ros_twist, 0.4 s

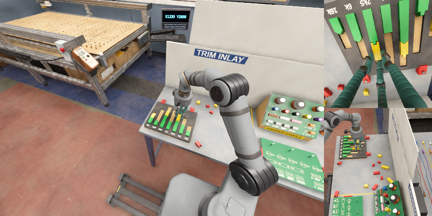R 510 257 25, -1 1 -100, -50 87 1, 27. Base. Camera 12 196 680, 60 23 -77, 35 -94 0

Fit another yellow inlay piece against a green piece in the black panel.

twist: {linear: {x: -0.004, y: -0.002, z: -0.002}, angular: {x: 0.00, y: 0.00, z: 0.00}}
gripper: {position: 0.024}
cmd_vel: {linear: {x: 0.000, y: 0.000}, angular: {z: 0.000}}
